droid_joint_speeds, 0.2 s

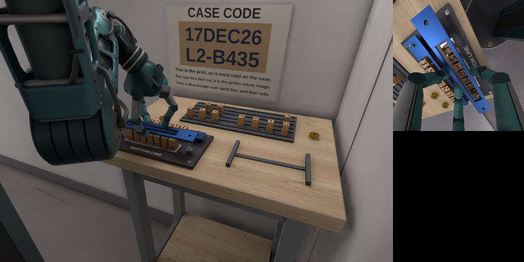R joints -77 -4 120 -46 -110 -103, 220 246 70, 6 4 -100, -95 30 -4, 41, tips 0 -27 151, 29 17 153, -22 13 151. Torso joints 770. Base. Camera 114 -286 354, 34 80 -50, 92 -40 -1

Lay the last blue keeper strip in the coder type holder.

[-0.04, 0.01, -0.03, -0.01, -0.02, 0.04, 0.82, 0.000, 0.000, 0.000, 0.000, 0.000, 0.000, 0.000, 0.000, 0.000, 0.000, 0.000, 0.000, 0.00]
